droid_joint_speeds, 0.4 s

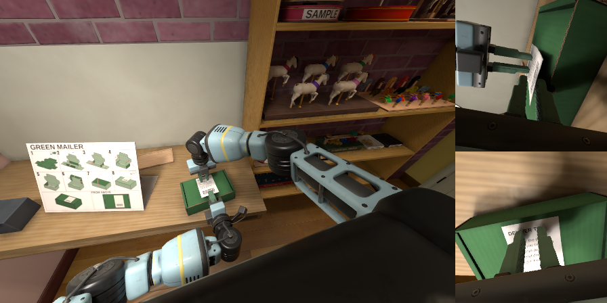R joints 91 5 -102 52 89 -73 43, 563 -56 78, 1 0 -100, 10 -99 0, 18. L joints 53 0 -95 84 -36 -91 8, 460 -66 86, 98 6 -21, -21 -1 -98, 13. Torso joints 502. Base. Camera 112 -26 634, 71 -23 -66, -30 -95 0

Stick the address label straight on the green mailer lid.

[0.08, 0.10, 0.01, 0.23, 0.00, -0.04, 0.12, 0.83, 0.10, 0.67, -0.02, 0.92, 0.04, -0.20, -0.13, 0.88, 0.001, 0.000, 0.000, 0.000]
